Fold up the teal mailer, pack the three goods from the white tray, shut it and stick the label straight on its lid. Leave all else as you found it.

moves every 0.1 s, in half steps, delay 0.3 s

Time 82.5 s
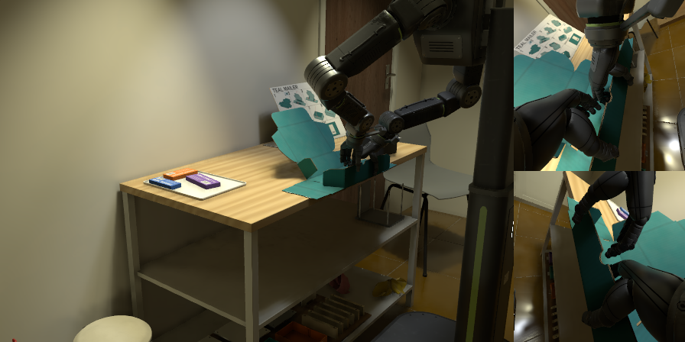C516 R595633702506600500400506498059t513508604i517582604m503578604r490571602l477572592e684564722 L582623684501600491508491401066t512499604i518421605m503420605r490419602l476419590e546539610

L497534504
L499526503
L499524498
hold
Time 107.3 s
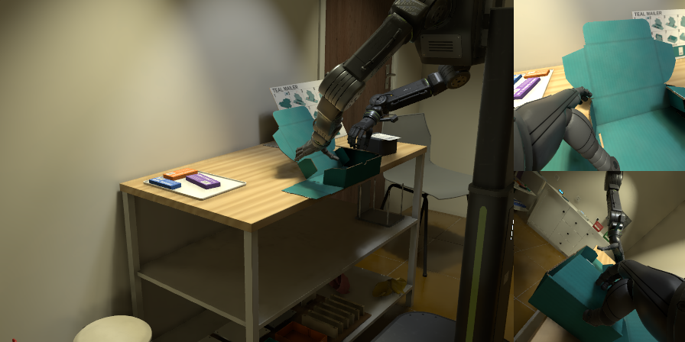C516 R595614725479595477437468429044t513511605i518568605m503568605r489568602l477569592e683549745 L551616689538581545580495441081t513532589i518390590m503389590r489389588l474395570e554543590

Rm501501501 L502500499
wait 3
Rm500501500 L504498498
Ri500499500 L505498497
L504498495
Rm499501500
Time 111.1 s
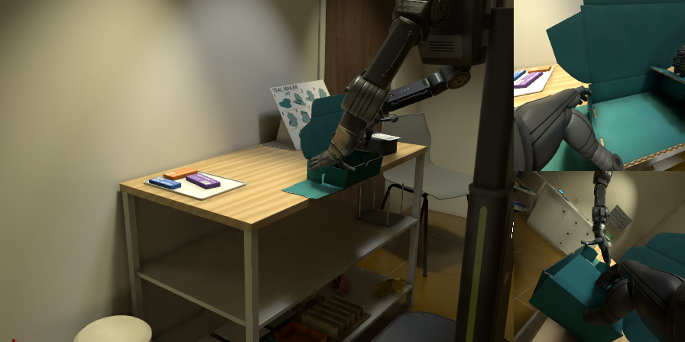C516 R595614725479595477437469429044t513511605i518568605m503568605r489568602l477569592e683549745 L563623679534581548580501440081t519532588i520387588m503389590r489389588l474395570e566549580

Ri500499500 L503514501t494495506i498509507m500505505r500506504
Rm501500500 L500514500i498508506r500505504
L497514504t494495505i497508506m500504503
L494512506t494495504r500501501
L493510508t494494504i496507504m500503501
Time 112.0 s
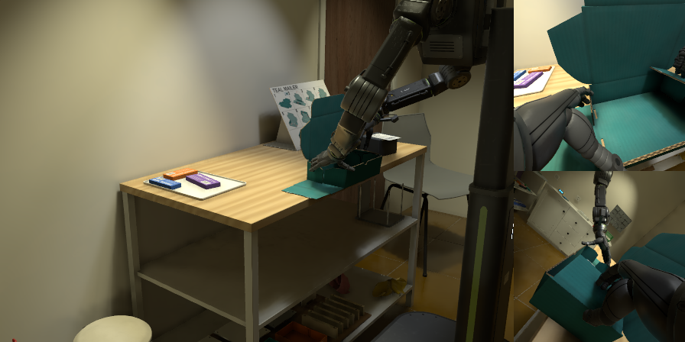C516 R595614725479595477437469429044t513511605i517568605m504567605r489568602l477569592e683549745 L563623679534581548580501440081t520530591i522390591m503396596r489394592l475398574e566549580

R490532494501500497500 Lt493490505i497503502m501499501r500505504
R490536494512500489500m499501501 Lt492496502i497497499m501498500
R490536494520500482500m499502501 Lt491502499i497495497m501497499
R493530495524500480500i500501500 Lt491500500i497498500m501500502r500503502l500503502
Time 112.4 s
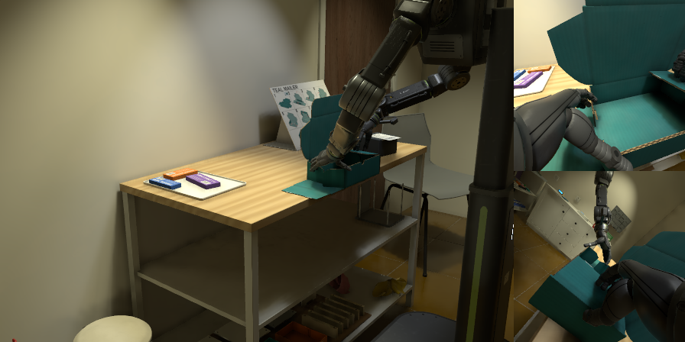C516 R594616724478595476437468430043t513511605i518567605m504566605r489568602l477569592e682550744 L562622679535581547580500440081t522519598i520404598m502403598r489399596l476402578e565548581

R495522498520500482500 Lr500504502l500504503
Lm502504503r500504502
R500506500m500500501 Li496502501m502505503r500504502l500503502
R502502499
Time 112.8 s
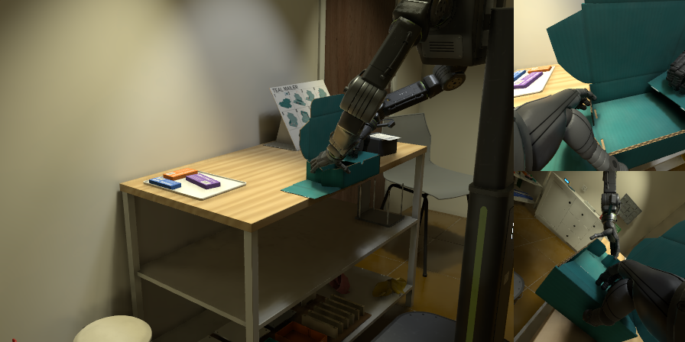C516 R593622724487598486434481427045t513511605i518567605m503568605r489568602l477569592e678550744 L562623680534581548580501440081t515520598i521400597m502399598r489402598l476405580e566549581

Lt499500500i496501500
Rm500499500 Lr500501501l500501501
R502502499502500499500t500503500r500497500l500497500 Lt500502499
R502504499506502503500t500505500r500495500l500495500 Li496499500m502503501
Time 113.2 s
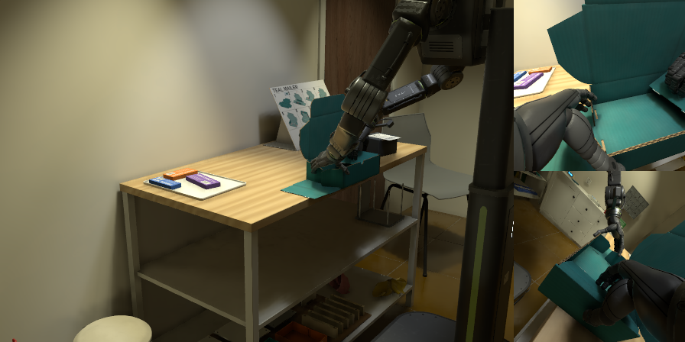C516 R593623724490599489434486426045t513511605i518568605m503569606r489568602l477569592e676550745 L562623680533581548580502441081t513518598i521402598m502400600r490406600l476409583e567550581

R503504501511502508500t500505500l500495500
R505508504518502513500t500508499i500495500m500497499r500497500
R506510506524502514500t500507499l500499500
R506512506527504517500i500494500m500496499r500498500l500499500
R503512505528504519500i500493500r500497500l500498500
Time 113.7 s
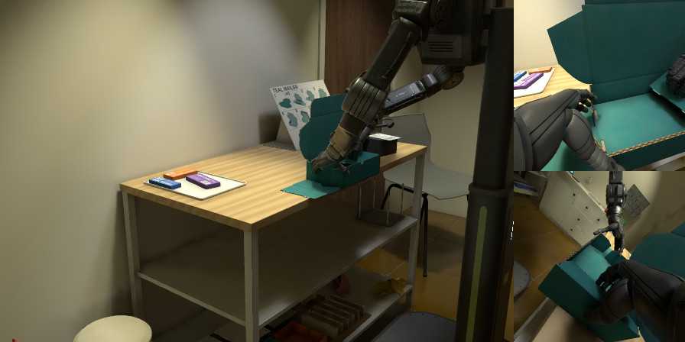C516 R593623724489599492434487426043t513513605i518568605m503569606r489564602l477565592e677550745 L562623680533581548580503441081t513521597i521401598m502400600r490407601l476409584e567550581

R504512507529502520500t500504499m500497500 Lt500501500
R506512506529502520500t500504499i499494499r500497500l500498500 Lt500504497i496496496m502496496r500488492l499489491
R506510506529502520500t500504500i499495499m500497500l500498500 Lt500505497i497495496m502495496r500491494l499490491
R506510506529504520500t501504500i499495499r500498500l500498500 Li496494496m503495496r500493495l500493494
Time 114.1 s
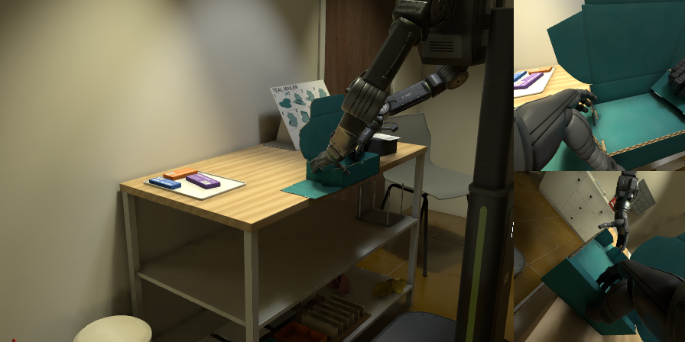C516 R593625725480598507433492426035t513517604i518565605m503565605r489562602l477563592e681549745 L562623680533581548580502441081t513521597i521401598m502400600r490407601l476409584e567550581

R505512504529504520500t501506500m500498500l500498500 Li495496498m503497498r500496497l500497497
R504512503530502522500t501507499i500495500m500498500r500498500l500498500 Lt500501499i495498498
R505510502525502521500t501508499i500494500m500497500r500498500l500498500 Li494499499m504500500
R504508500521500518500t501508498i500493499m500496499r500497500l500498500 Lt500499500i494500499m504501500
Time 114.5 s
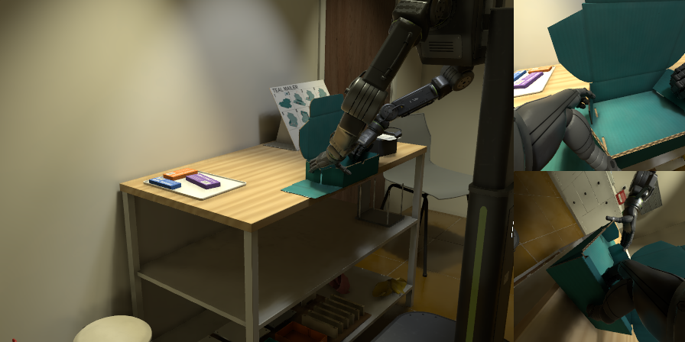C516 R593627727469592524433496426029t513520604i517561605m503562605r489559602l477561592e686551742 L562624680534581548580502441081t513526594i521396594m502395595r490398595l476400576e567550581

Rt501510498i500493499m500496500r500497500l500497500 Lt500499501m504502501
Rt501510497i500492498m500496499r500497500l500497500 Li494501500m505503501
Rt502511497 Li493501501
R500502500501502502500t502513496i500493498m500497499r500498500l500498500 Li493502501m506504502
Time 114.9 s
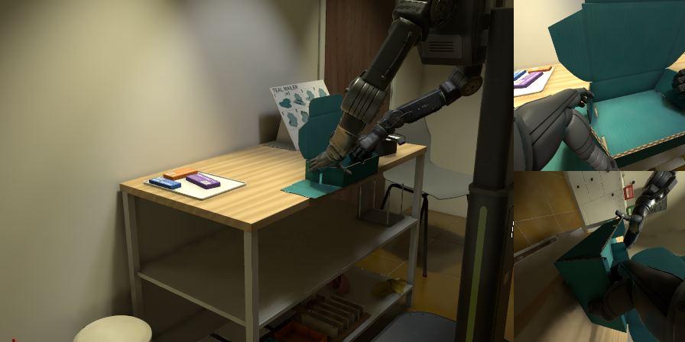C516 R594628728459583537432500426021t513524604i517558605m503559605r489557602l477558592e691555736 L562624680534581548580502441081t513527593i520394593m501392594r489395593l475399575e567550581

Rt502513496i500492498
Rt502514496m501498500 Lm506504502
Rt503515495i500490497m501497500r500499500l500499500 Lt501499500i493501500m506504502
Rt503517495i500489497l500499500 Li492502500m507505502
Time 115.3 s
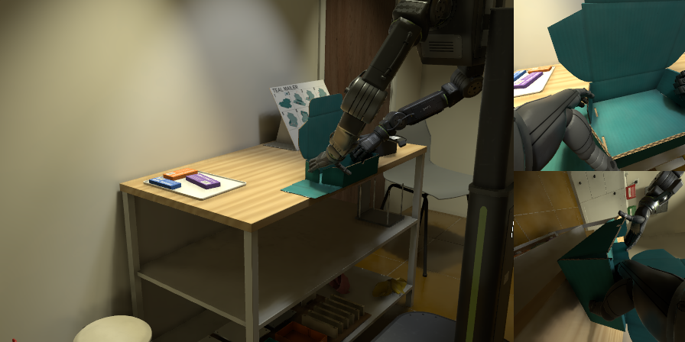C516 R594628728457581540432500426016t512527603i517555604m503555604r489554602l476555592e692556734 L562624680534581548580502441081t512526594i519395594m501393594r489395593l475399575e566550581

Rt503518494m500496499r500499500 Lm507505503
Rt503519493i499488497r500498500l501499500 Lm507506503
Rt503521492i499487496m500495499l501498500 Lm508506503
Rt504523491i499486495m500495498 Li491501500
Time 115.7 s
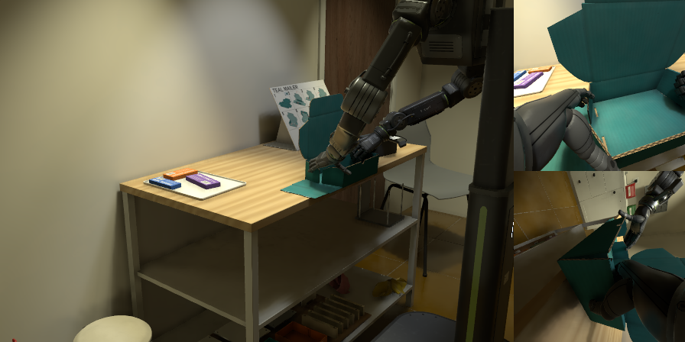C516 R594628728457581540432500427014t512527603i518554605m504554604r489552602l476554592e692556733 L562624680533581548581502441081t512526593i519396594m502394594r489395593l475399575e567550581

Rt504524490i500485495m500494498r501496499 Lm508507503
hold
Rt504525489r501496498 Lt501500500m509507503
R501502497t504526488i499486495
